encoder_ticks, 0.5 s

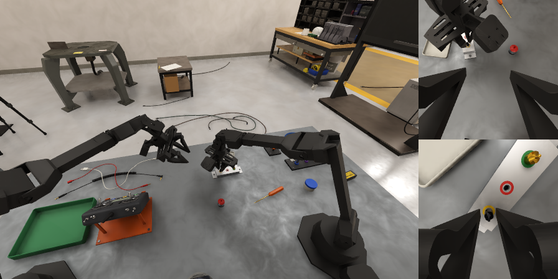R joints 42 31 82 -1 68 -91, 421 -153 39, 0 -1 -100, -74 -68 0, 18. L joints 46 26 65 32 67 118, 377 -3 201, -10 -61 -79, -98 18 -2, 50. Camera -77 -14 676, 74 -13 -66, -17 -99 0
2521,2395,2977,2040,2822,1015,18,2571,2346,2793,2416,2810,3388,50

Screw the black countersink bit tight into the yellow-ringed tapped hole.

2521,2391,2983,2040,2820,343,18,2571,2346,2793,2416,2810,3388,50
